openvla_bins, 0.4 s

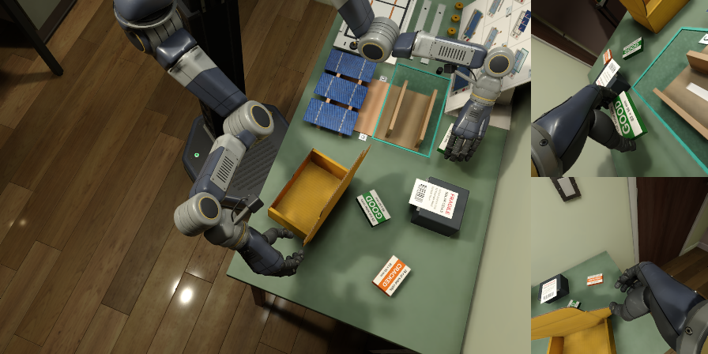R 59 145 923, 61 -9 79, 40 89 -21, 28, tips 15 25 124, 21 68 126, 4 68 125, -12 69 122, -28 71 109. L 526 -97 1195, 17 47 87, 52 -79 32, 87, tips 15 4 124, 21 -98 125, 4 -99 125, -13 -93 122, -28 -95 107. Base. Camera 1967, -1 -38 -93

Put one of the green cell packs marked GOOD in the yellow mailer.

128 128 128 128 128 128 75 128 128 128 128 128 128 128 128 128 128 128 128 128 128 128 78 114 110 128 128 128 192 128 128 128 128 128 128 128 128 128 128 128 128 128 128 128 128 128 128
